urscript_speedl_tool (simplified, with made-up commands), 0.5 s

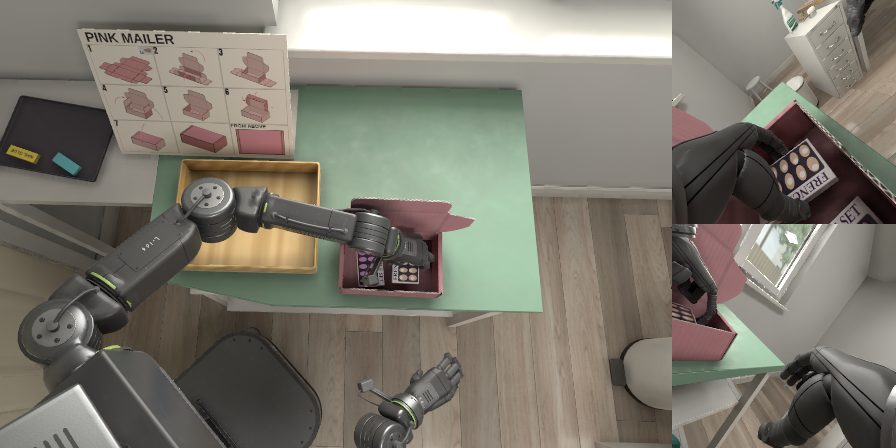R 191 981 -8, 28 89 36, 80 -43 43, 55, tips 13 6 104, 17 73 105, 4 74 106, -11 74 102, -23 74 92. L 149 1002 206, -2 100 -1, -100 -2 4, 53, tips 12 -5 105, 19 -71 105, 5 -71 105, -9 -36 47, -18 -35 43. Base. Camera 1829, 0 96 28, 100 0 0

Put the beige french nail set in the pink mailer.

right: speedl(in_tool([0.001, 0.000, -0.001, 0.00, 0.00, 0.00]), a=5)
right: rq_move(83)
right: set_thumb([0.000, 0.000, 0.000])
right: set_index([0.000, 0.000, 0.000])
right: set_middle([0.000, 0.000, 0.000])
right: set_ring([0.000, 0.000, 0.000])
right: set_little([0.000, 0.000, 0.000])
left: speedl(in_tool([-0.001, 0.001, 0.029, 0.00, 0.00, 0.00]), a=5)
left: rq_move(134)
left: set_thumb([-0.002, 0.002, 0.002])
left: set_index([0.000, 0.000, 0.000])
left: set_middle([0.000, 0.000, 0.000])
left: set_ring([0.000, 0.000, 0.000])
left: set_little([0.000, 0.000, 0.000])
set_base([0.000, 0.000, 0.000])
